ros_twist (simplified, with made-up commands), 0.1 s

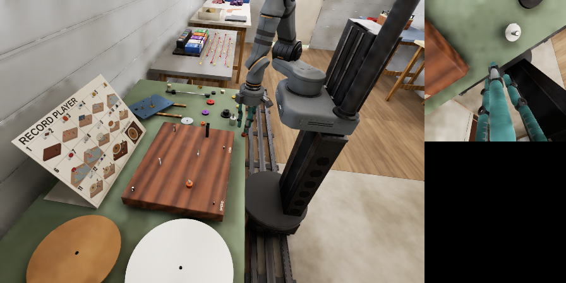R 281 69 53, 0 0 -100, 14 -99 0, 38. Base. Camera 370 890 651, 5 -75 -66, -99 -12 6

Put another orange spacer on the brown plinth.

twist: {linear: {x: -0.010, y: 0.009, z: -0.053}, angular: {x: 0.00, y: 0.00, z: 0.00}}
gripper: {position: 0.038}
cmd_vel: {linear: {x: 0.000, y: 0.000}, angular: {z: 0.00}}
